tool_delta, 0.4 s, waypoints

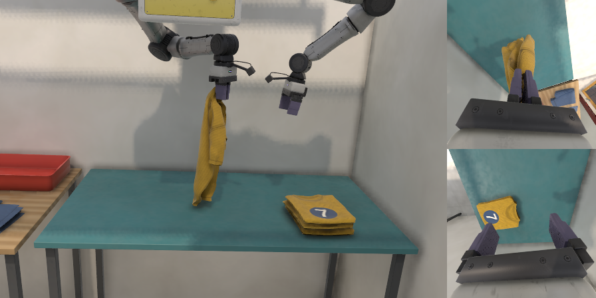R 261 284 1513, -17 98 -3, -15 0 99, 94. L 7 229 1403, 1 100 0, -58 1 -82, 5. Base. Camera 668, 1 29 96, 100 -5 0

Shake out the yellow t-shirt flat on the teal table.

R496495503500500498500 L526526514500500511502 B500500500
